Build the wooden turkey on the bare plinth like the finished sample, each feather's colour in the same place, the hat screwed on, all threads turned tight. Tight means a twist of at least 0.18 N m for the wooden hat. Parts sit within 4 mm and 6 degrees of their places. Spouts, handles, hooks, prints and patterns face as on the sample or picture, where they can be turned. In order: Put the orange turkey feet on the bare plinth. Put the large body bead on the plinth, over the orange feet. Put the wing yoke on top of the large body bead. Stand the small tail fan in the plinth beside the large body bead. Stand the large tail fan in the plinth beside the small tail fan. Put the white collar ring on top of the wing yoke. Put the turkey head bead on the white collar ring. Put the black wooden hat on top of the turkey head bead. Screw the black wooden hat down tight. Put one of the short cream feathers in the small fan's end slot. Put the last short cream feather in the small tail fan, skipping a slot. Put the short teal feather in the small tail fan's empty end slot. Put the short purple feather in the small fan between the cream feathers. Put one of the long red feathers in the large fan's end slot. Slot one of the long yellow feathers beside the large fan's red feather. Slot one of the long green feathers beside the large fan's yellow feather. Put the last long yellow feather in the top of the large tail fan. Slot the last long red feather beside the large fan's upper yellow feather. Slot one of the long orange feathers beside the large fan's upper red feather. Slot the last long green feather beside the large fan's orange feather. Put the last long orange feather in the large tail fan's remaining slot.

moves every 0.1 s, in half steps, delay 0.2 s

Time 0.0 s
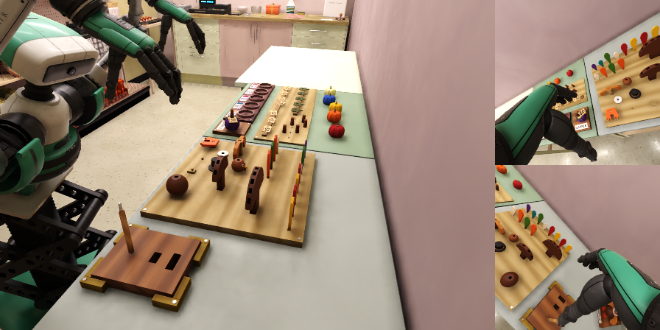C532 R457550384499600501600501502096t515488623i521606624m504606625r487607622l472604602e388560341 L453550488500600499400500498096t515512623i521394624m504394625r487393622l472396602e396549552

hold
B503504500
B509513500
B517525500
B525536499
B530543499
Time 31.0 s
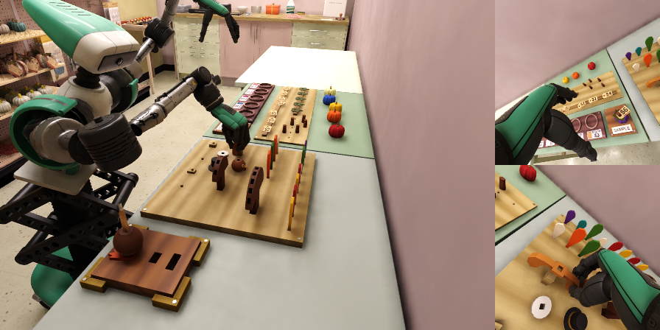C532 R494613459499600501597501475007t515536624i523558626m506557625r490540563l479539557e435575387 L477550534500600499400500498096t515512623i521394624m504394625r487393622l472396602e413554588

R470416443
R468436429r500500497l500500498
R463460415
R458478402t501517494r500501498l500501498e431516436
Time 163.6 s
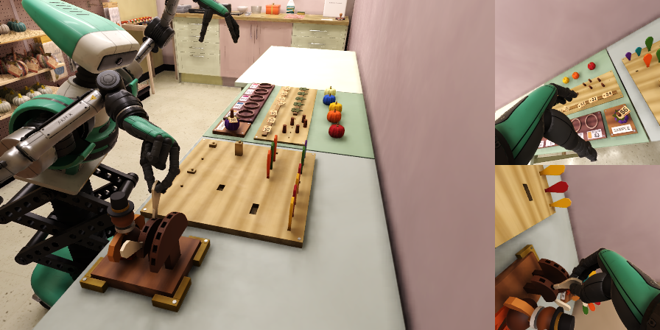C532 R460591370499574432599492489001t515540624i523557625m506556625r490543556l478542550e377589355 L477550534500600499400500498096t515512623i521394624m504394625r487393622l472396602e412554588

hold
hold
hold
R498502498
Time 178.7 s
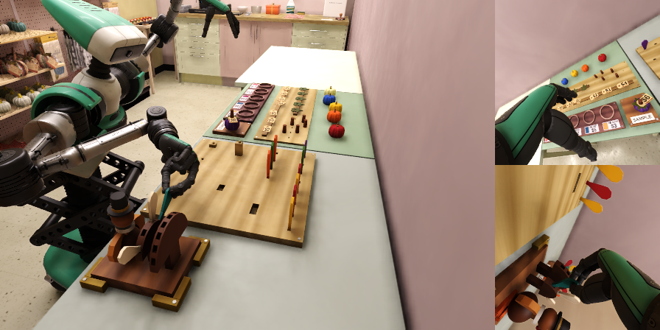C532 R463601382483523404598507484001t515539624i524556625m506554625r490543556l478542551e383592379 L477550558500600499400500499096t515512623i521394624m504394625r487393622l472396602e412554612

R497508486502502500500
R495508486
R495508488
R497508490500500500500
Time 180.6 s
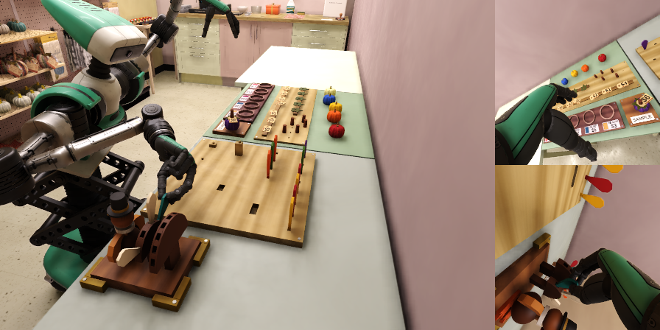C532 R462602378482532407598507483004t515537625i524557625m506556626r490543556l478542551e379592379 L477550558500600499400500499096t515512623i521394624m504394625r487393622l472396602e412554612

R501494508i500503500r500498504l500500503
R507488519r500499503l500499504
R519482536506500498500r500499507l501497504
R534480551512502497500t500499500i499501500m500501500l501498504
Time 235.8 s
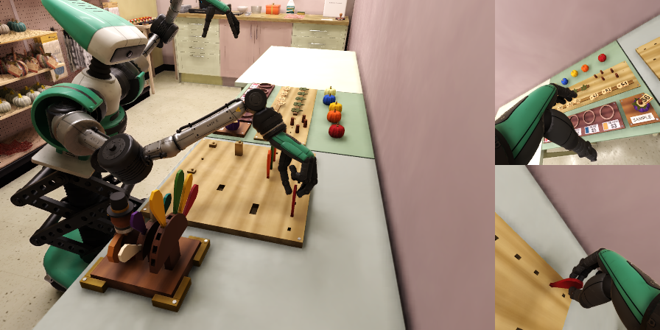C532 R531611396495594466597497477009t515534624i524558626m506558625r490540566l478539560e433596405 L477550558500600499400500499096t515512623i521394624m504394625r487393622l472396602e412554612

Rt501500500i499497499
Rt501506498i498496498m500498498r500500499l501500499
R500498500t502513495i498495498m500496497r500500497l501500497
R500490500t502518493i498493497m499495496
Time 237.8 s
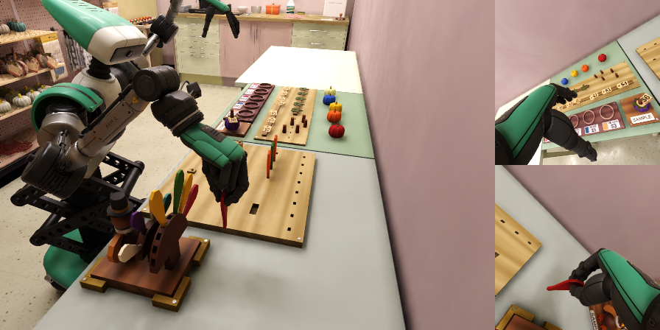C532 R492588358501599486597496476001t514537624i524552626m506554625r490542557l478541551e403591384 L477550558500600499400500499096t515512623i521394624m504394625r487393622l472396602e412554612

R420470423523502494500
R419474433523500494500
R424480448522500496500
R442492473516500497500
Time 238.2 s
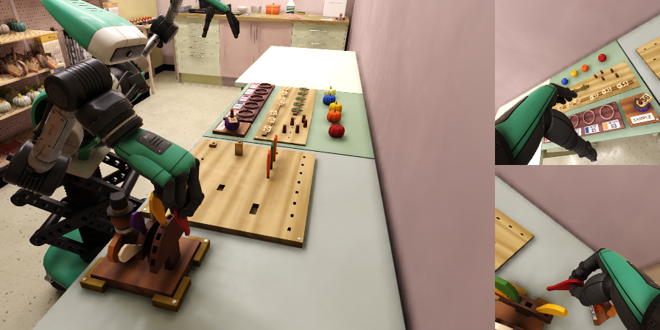C532 R475581342505600502596495474001t514537624i524552626m506554625r490542556l478542551e397588382 L477550558500600499400500499096t515512623i521394624m504394625r487393622l472396602e412554612

R462506497510500497500
R481512507
R495512508
R502508506
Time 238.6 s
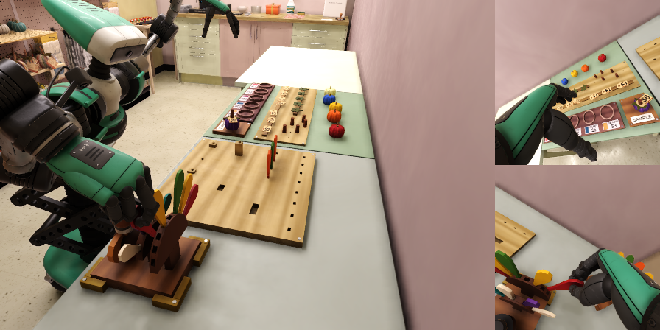C532 R462579336509599514596495474001t514537624i524552626m506554625r490542556l478542551e393587381 L477550558500600499400500499096t515512623i521394624m504394625r487393622l472396602e412554612

hold
hold
hold
R500502500504506498500
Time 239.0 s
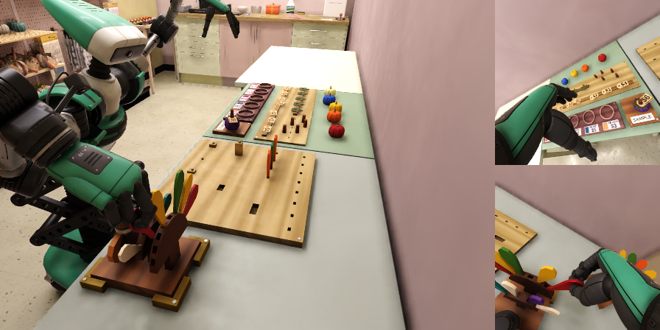C532 R462581337509599515596495473001t514537624i524552626m506554625r490542556l478542551e390588381 L477550558500600499400500499096t515512623i521394624m504394625r487393622l472396602e412554612

R502504502506512496500
R502506504504512496500
R502506506502508498500
R502506506
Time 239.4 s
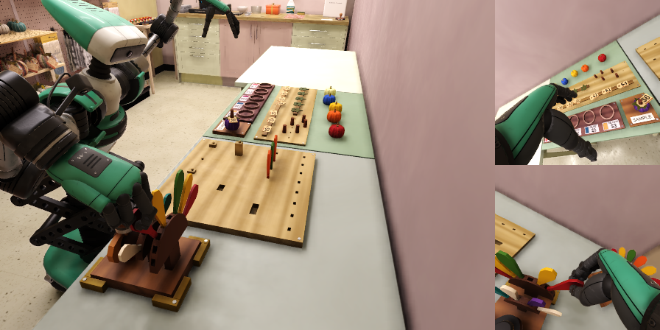C532 R462582337511598517595494468001t514537624i524552626m506554625r490542556l478542551e388588380 L477550558500600499400500499096t515512623i521394624m504394625r487393622l472396602e412554612

R502504504
R500502500
hold
hold
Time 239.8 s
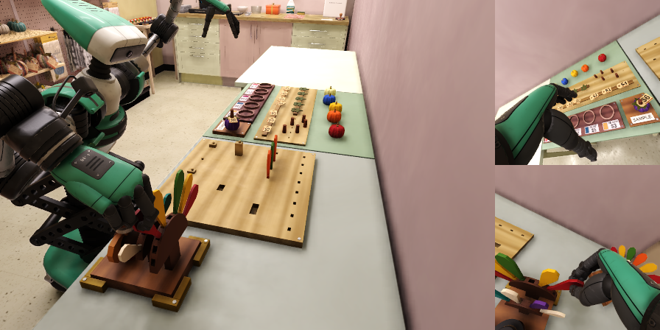C532 R463583338512598517594494466001t514537624i524552626m506554625r490542556l478542551e383588380 L477550558500600499400500499096t515512623i521394624m504394625r487393622l472396602e412554612

R500502502
R500506504
R502508504
R502510506
R502512506
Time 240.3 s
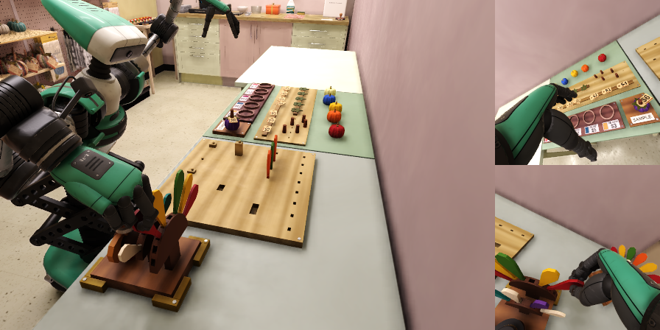C532 R462583338512598517594494466001t514537624i524552626m506554625r490542556l478542551e382588380 L477550558500600499400500499096t515512623i521394624m504394625r487393622l472396602e412554612

R502512506
R504512506
R504512506e490504499
R504512506
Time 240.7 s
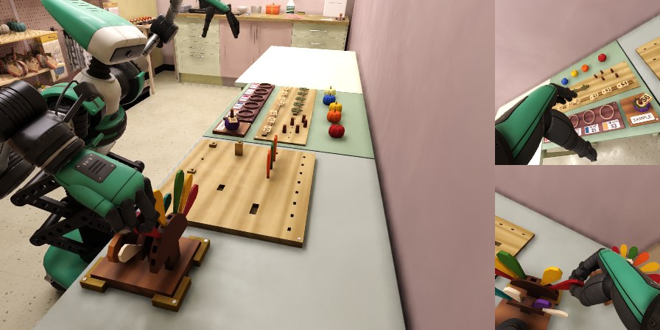C532 R462585339512598517594494466001t514537624i524552626m506554625r490542556l478542551e379587379 L477550558500600499400500499096t515512623i521394624m504394625r487393622l472396602e412554612

R504512506
R502508506
R500506504
R502506502
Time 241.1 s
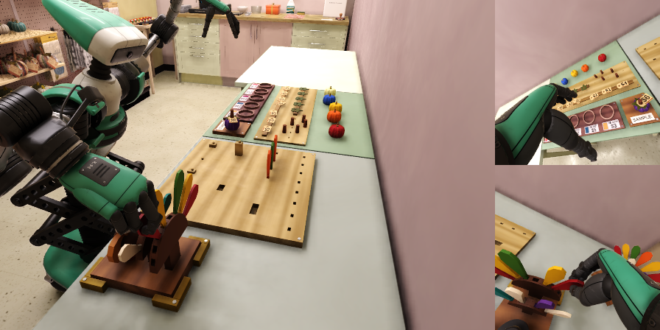C532 R463587340512598517594494466001t514537624i524552626m506554625r490542556l478542551e377588379 L477550558500600499400500499096t515512623i521394624m504394625r487393622l472396602e412554612

hold
hold
R502504502502502502500
R502502500502502504500t502511496i499494497m500495497
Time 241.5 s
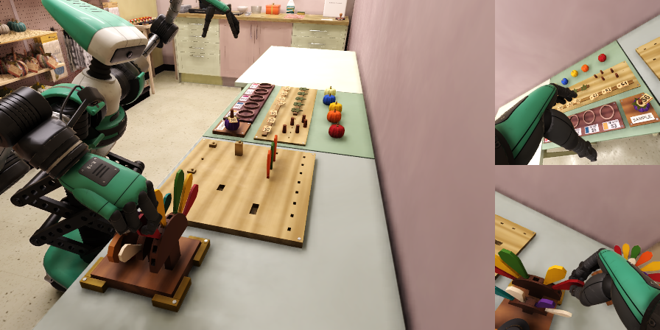C532 R463587341513598517594494466001t514537624i524552626m506554625r490542556l478542551e377587379 L477550558500600499400500499096t515512623i521394624m504394625r487393622l472396602e412554612

R502500500500502504500t501504499i500498499m500498499
Rt500499500i500501500m500501500
Rt500499500i499501500m500501500
Rt500498500i500502500m500502500
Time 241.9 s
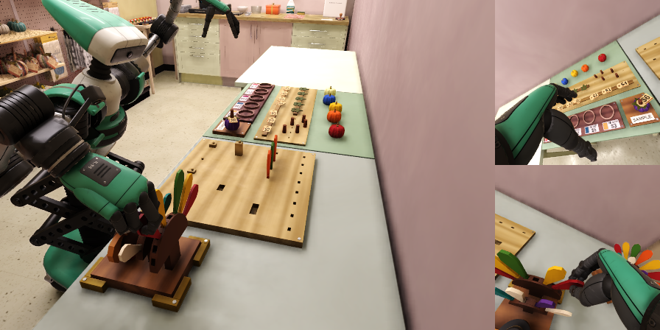C532 R463587340511598517593496464002t514536624i524553626m506554625r490542556l478542551e378588379 L477550558500600499400500499096t515512623i521394624m504394625r487393622l472396602e412554612

R500498500t500498500i500503500m500502500
R500496498t500495500i500507500m500506500r500499501l500499501
R498488494t501496500i500508500r500497503
R499480492t501499500i500505500r500498506l501498505
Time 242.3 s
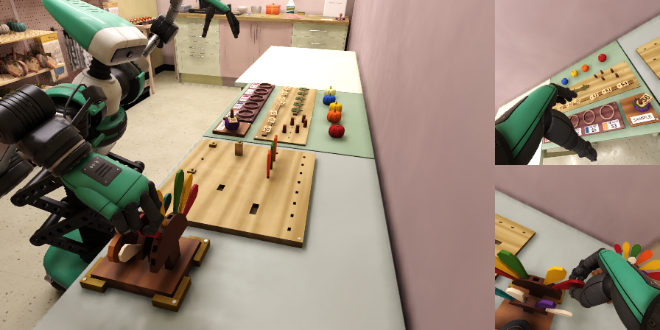C532 R463587341511598517593496464007t514534624i524555626m506557625r490542556l478542551e378588379 L477550558500600499400500499096t515512623i521394624m504394625r487393622l472396602e412554612

R499470488l501499504
R501460488498500502500t501500500i500501500m500502500
R519452510492500503500r500500502l501499503
R539450537486498505500m500501500r500500502e561486513
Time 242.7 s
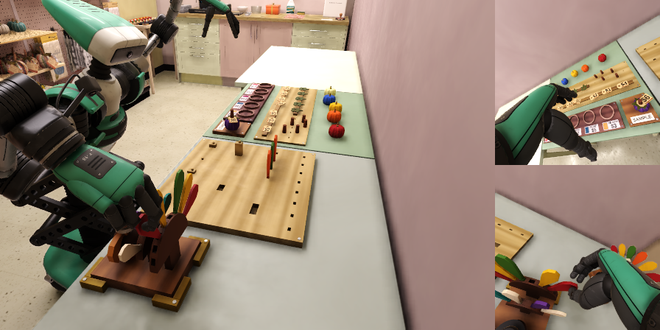C532 R463582338511598517593496464015t515532624i524562626m506562625r490540562l478540555e384588380 L477550558500600499400500499096t515512623i521394624m504394625r487393622l472396602e412554612

R555452561479498506500l501499503e553486512
R562458573477498508500r500500502l500500502e549488516
R559484585477498508500r500500502
R557506593479498506500
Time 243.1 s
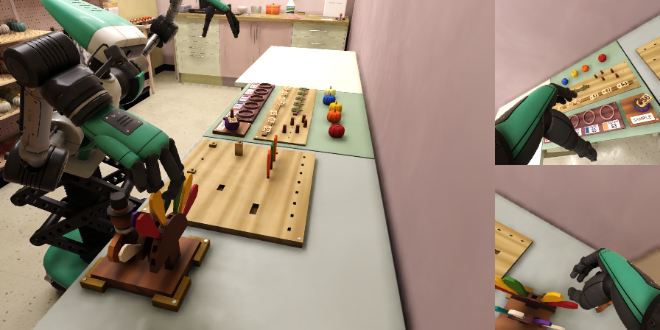C532 R471572346507600506594495466017t515531624i524562626m506563625r490540564l479538558e397586383 L477550558500600499400500499096t515512623i521394624m504394625r487393622l472396602e412554612

R551524594479498506500
R548530596479496506500
R548532598479496508500
R548532598479498508500
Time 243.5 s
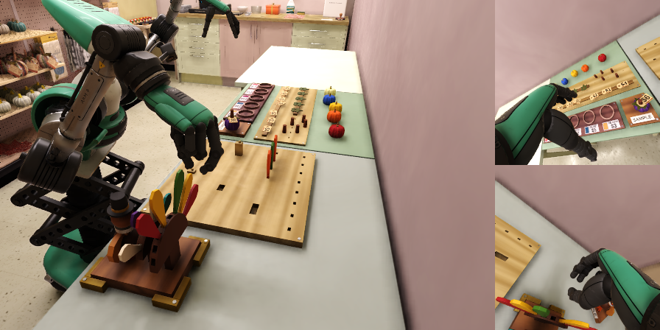C532 R483574365502599490595495468017t515531624i524562626m506563625r490540566l479539559e403588384 L477550558500600499400500499096t515512623i521394624m504394625r487393622l472396602e412554612

R550532600479498506500
R548534598479498506500e546506524
R548534598477498508500e552502530
R546532598477498508500
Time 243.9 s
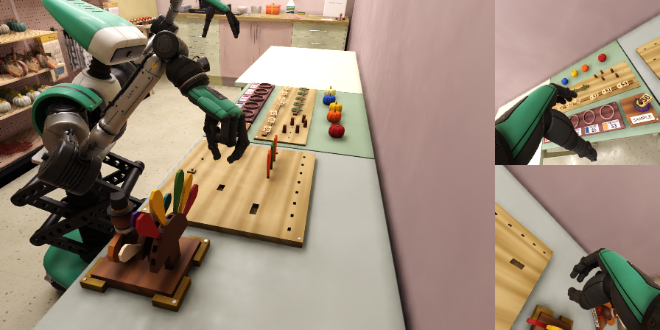C532 R493581386497597474596495471017t515531624i524562626m506563625r490540566l479539559e410591387 L477550558500600499400500499096t515512623i521394624m504394625r487393622l472396602e412554612

R548532598479496506500
R548532598479496506500
R548534598477498506500
R548534598477498506500
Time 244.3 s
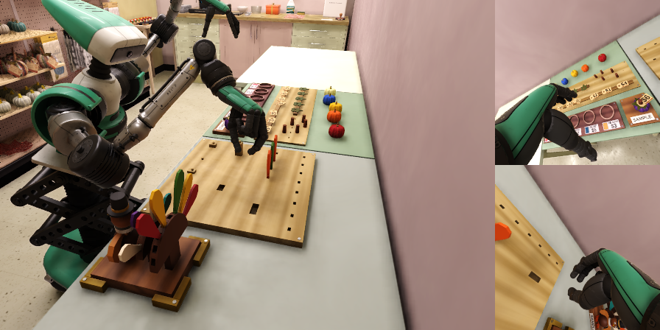C532 R503589407492591459596496473017t515531624i524562626m506563625r490540566l479539559e422592395 L477550558500600499400500499096t515512623i521394624m504394625r487393622l472396602e412554612

R548532598479498508500
R547532594479498508500e554492575
R540532581482498505500
R529530563486498503500
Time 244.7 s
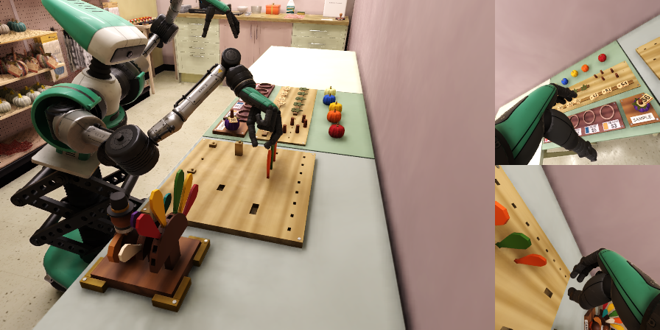C532 R514596427488582445597498475017t515531624i524562626m506563625r490540566l479539559e436592410 L477550558500600499400500499096t515512623i521394624m504394625r487393622l472396602e412554612

R517526537492498501500
R507520515
R500512500
hold
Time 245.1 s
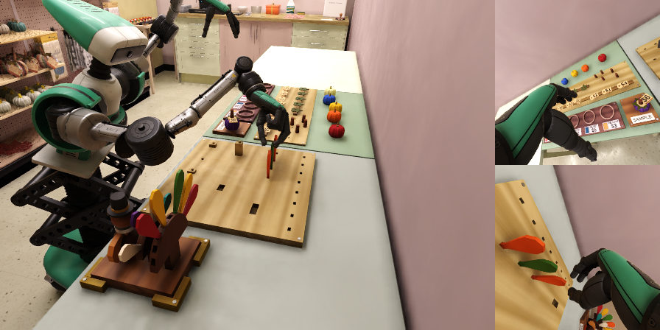C532 R519602438487576437597498477017t515531624i524562626m506563625r490540566l479539559e443592421 L477550558500600499400500499096t515512623i521394624m504394625r487393622l472396602e412554612

hold
hold
R500512500
R500526500
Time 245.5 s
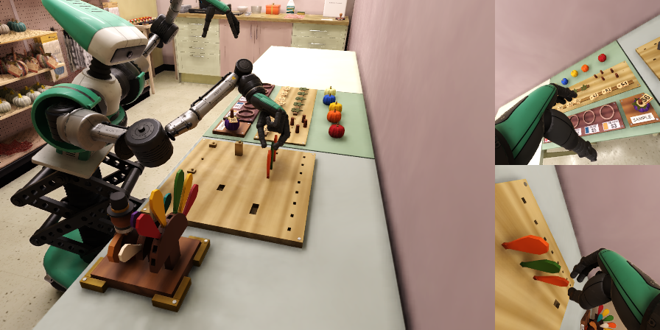C532 R519603438487577437597498477017t515531624i524562626m506563625r490540566l479539559e443593421 L477550558500600499400500499096t515512623i521394624m504394625r487393622l472396602e412554612

R498536500
R498536500t500502500i500497500m500498500
R500524500t500504500i500494500m500496500
R500512500m500496500
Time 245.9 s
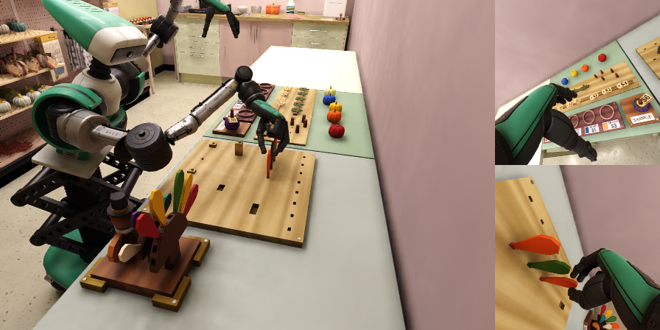C532 R519609438487577437597498477017t515531624i524562626m506563625r490540566l479539559e442596420 L477550558500600499400500499096t515512623i521394624m504394625r487393622l472396602e412554612

Rt500504500i500494499m500495500
Rt500503500i500494499m500495500
Rt500503500i500495500m500495500
R500500500t500499500i500499500m500495500
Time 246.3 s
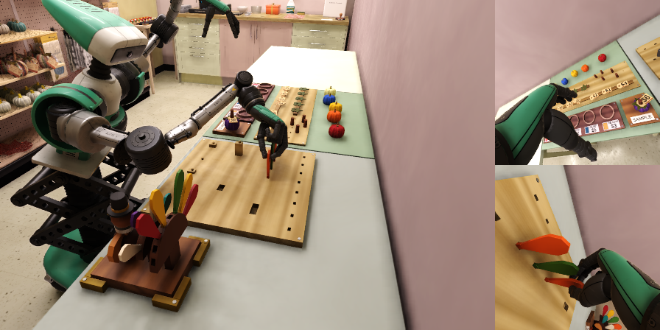C532 R519611438487577437597498477006t515535624i524555625m506558625r490540566l479539559e442597420 L477550558500600499400500499096t515512623i521394624m504394625r487393622l472396602e412554612

Rt499500500m500499500
R498498500t500507498i499497499m500498499
R498488500t501514496i498494498m500497498r500500497l501501498
R498476498t502518494i498492497m500494496
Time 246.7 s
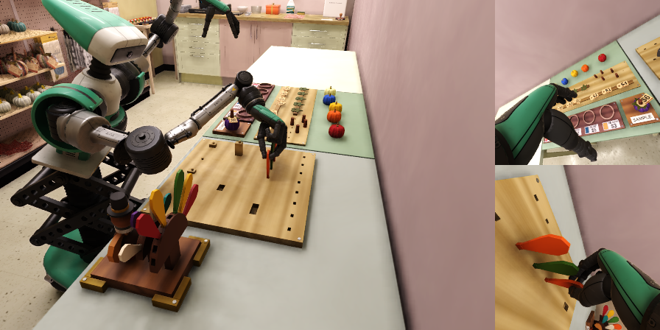C532 R519611438487577437597498477005t515534625i524554625m506554626r490540566l479539559e442597420 L477550558500600499400500499096t515512623i521394624m504394625r487393622l472396602e412554612

R495464490t502516494r500500497l501500497
R490460475502500500500i498491496m499492496r500500497l500500498
R478466446504500500500l500500498e475484458
R468474419506500498500t502515495r500500497l500500498
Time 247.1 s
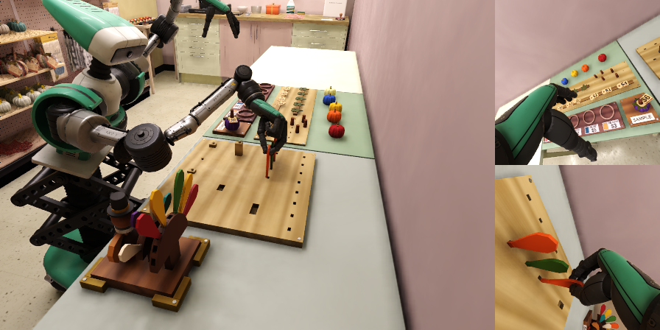C532 R519606437487577437597498477001t515538624i524553625m507555625r490540563l479539557e442596420 L477550558500600499400500499096t515512623i521394624m504394625r487393622l472396602e412554612

R462478401508500497500r500501497l501501498
R458484394510500499500
R458484394510500497500i498492497m500493497r500501497l500501498
R458484394512500497500
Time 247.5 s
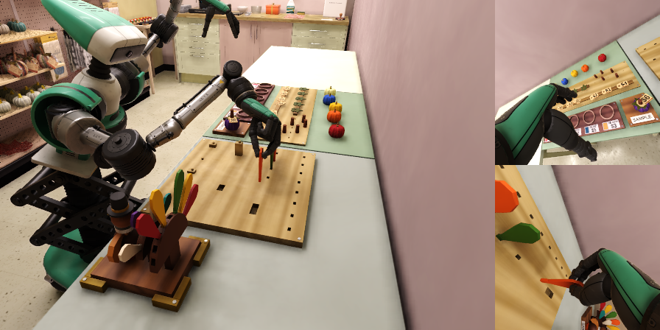C532 R512600419488580441597497477001t515537624i524553625m506554625r490540559l479540554e434594408 L477550558500600499400500499096t515512623i521394624m504394625r487393622l472396602e412554612

R458484394514500497500
R458484394514502497500r500501499l500501499e428492448
R460484394514502495500
R460482394516500495500
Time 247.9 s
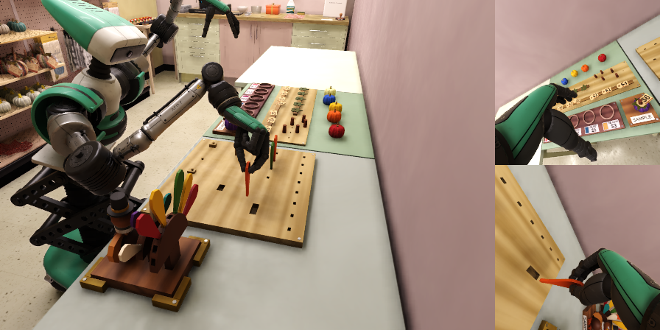C532 R503597397490586449597497477001t515538624i524553625m507554625r490541557l478541552e420595394 L477550558500600499400500499096t515512623i521394624m504394625r487393622l472396602e412554612

R458484394518500495500i497491497r500501499
R458482394519500493500
R458484392521500494500
R458484392521500494500
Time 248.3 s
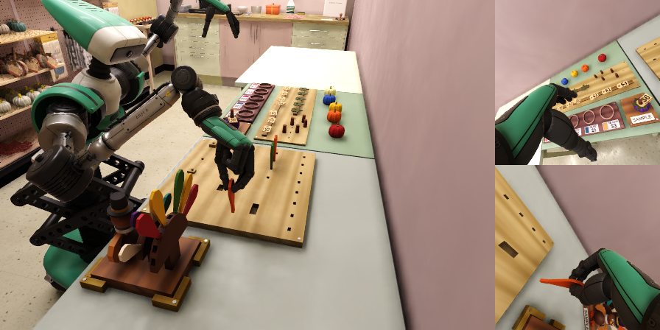C532 R495594375493591460597497476001t515537624i524553626m507554625r490542556l478542551e406593385 L477550558500600499400500499096t515512623i521394624m504394625r487393622l472396602e412554612

R458484394523500494500
R458484394523500492500
R458482392525500492500
R456482392525502492500
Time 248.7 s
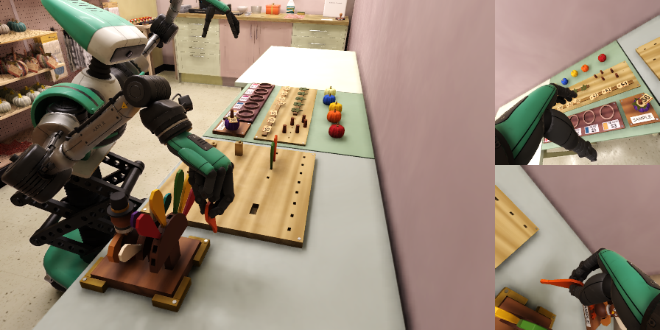C532 R486591352497597476597497475001t515537624i523553626m507554625r490542556l478542551e397591382 L477550558500600499400500499096t515512623i521394624m504394625r487393622l472396602e412554612

R450486404527502492500
R438490417527500492500
R420494441527500492500
R410498467527500492500
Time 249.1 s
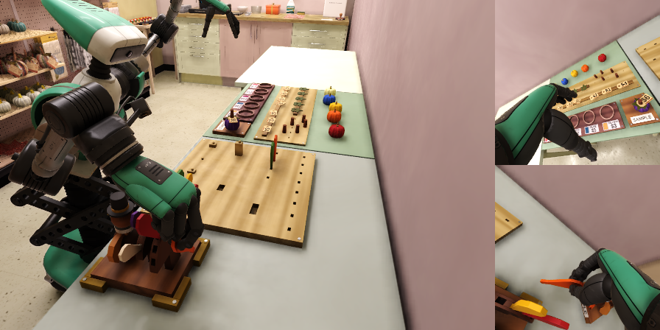C532 R476588331503600496596496473001t515537624i523553626m507554625r490542556l478542551e399588383 L477550558500600499400500499096t515512623i521394624m504394625r487393622l472396602e412554612

R425502486521500494500
R452506498514500497500
R479510506
R497510512
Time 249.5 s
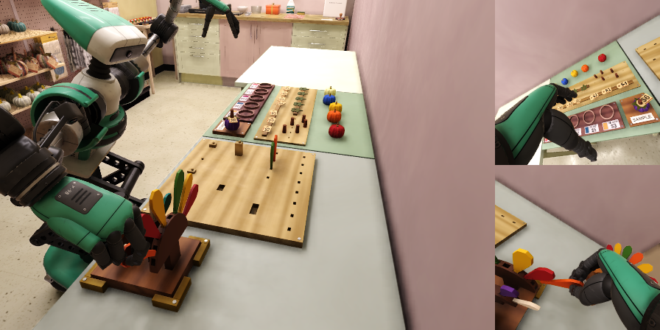C532 R460588325509599513596495473001t515537624i523553626m507554625r490542556l478542551e395586382 L476550558500600499400500499096t515512623i521394624m504394625r487393622l472396602e412554612

R503506510
hold
hold
hold
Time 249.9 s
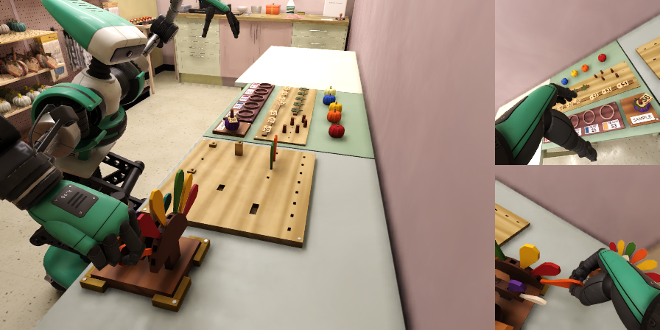C532 R459590327508599514596496473001t515537624i523553626m507554625r490542556l478542551e390588381 L477550558500600499400500499096t515512623i521394624m504394625r487393622l472396602e412554612

R502502502504504500500
R502504504506508500500
R502504506506508500500t503515494r499501500l500500499
R502504506
R502504506
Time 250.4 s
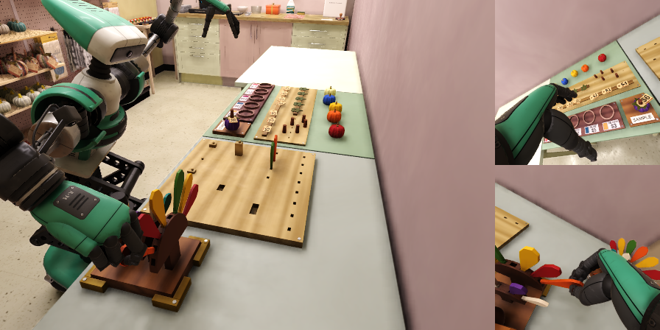C532 R459590328509598517595497469001t515537624i523553626m507554625r490542556l478542551e389588381 L477550558500600499400500499096t515512623i521394624m504394625r487393622l472396602e412554612

R502504504
R500500502
hold
hold
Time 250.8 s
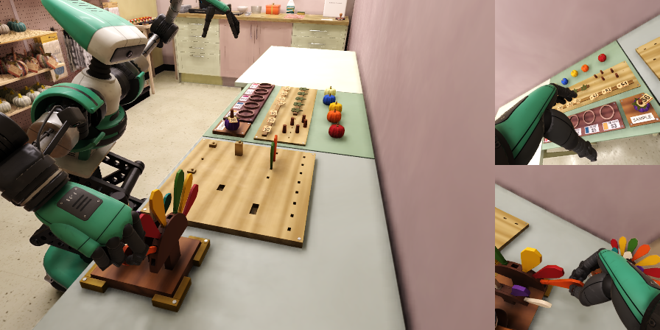C532 R460591329509598518595497468001t515537624i523553626m507554625r489543556l478542551e387588380 L477550558500600499400500499096t515512623i521394624m504394625r487393622l472396602e412554612

hold
R500500502
R502502506
R501504508498500502500
R503506510
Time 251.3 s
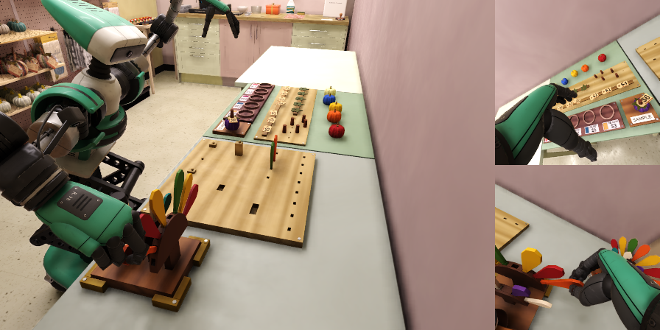C532 R460591329509598518595497468001t515537624i523553626m507554625r489543556l478542551e387588380 L477550558500600499400500499096t515512623i521394624m504394625r487393622l472396602e412554612

R503506510
R503508510
R503508510
R503508510
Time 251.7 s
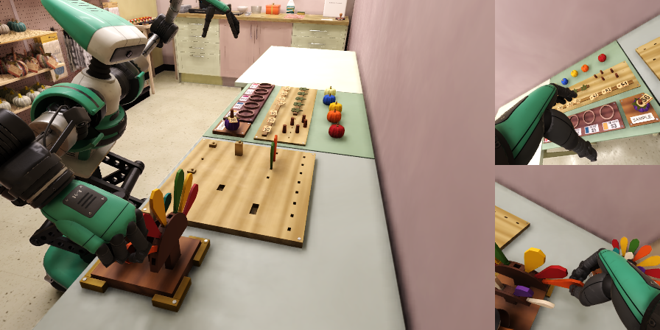C532 R460592331508598517595497468001t515537624i523553626m507554625r489543556l478542551e384588380 L477550558500600499400500499096t515512623i521394624m504394625r487393622l472396602e412554612

R501508510
R503508508e488502499
R502506506e494504500
hold
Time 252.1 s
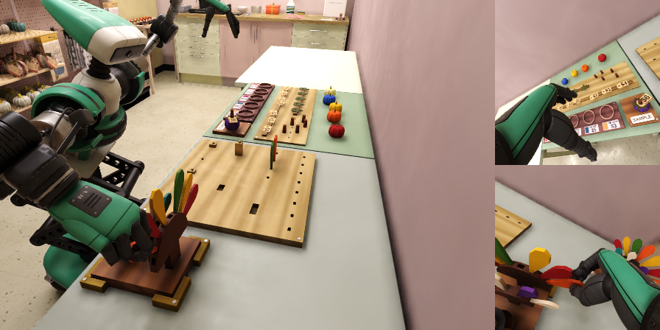C532 R461593332508598517595497468001t515537624i523553626m507554625r489543556l478542551e380588379 L477550558500600499400500499096t515512623i521394624m504394625r487393622l472396602e412554612

hold
hold
R502500502498500502500t504515495
R502498502496498502500t503511497i499493497m499494497
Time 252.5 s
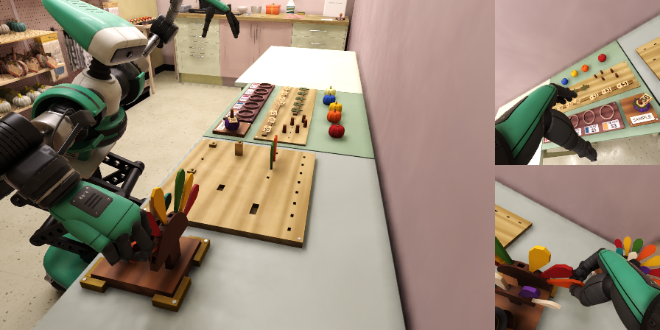C532 R461594333509598517595497468001t515537624i523553626m507554625r489543556l478542551e379588379 L477550558500600499400500499096t515512623i521394624m504394625r487393622l472396602e412554612

R504498502496498500500t501504499i500498499m500498499
R502498502t500500499i500501500m500501500
Rt500499499i499502500m500502500
Rt500499500i499502500m500502500
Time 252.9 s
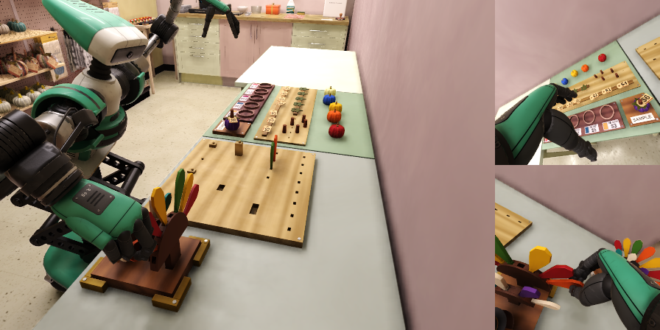C532 R461593333508599514595497469002t515536624i524553626m507554625r489543556l478542551e380588379 L477550558500600499400500499096t515512623i521394624m504394625r487393622l472396602e412554612

R500498500t500498500i500502500m500502500
R498496498t500495500i500506500m500506500r500499501l500499501
R497490492498500500500t500495500i500507500r500500503l501497503
R495484484t501498501i500505500r500498506l500499504
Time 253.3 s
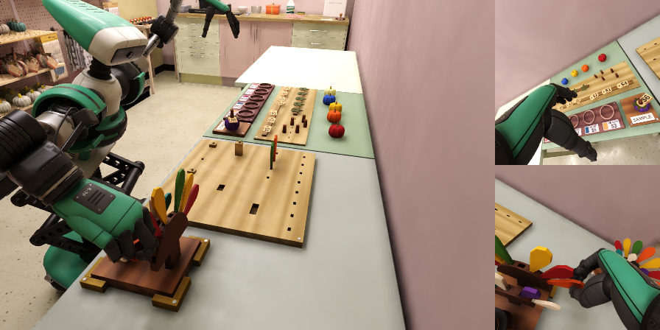C532 R461593333508599514595497469007t514534624i523556626m507557625r489543556l478542551e379588379 L477550558500600499400500499096t515512623i521394624m504394625r487393622l472396602e412554612

R496474476i501502500r500499503l501499503
R500464474498500502500t501500501i501502500m500502500r501497504l501500505e571494510
R519450491492500503500r500499505e575476516 Le498496500
R539436515483500507500i500501500r500499505l501500504
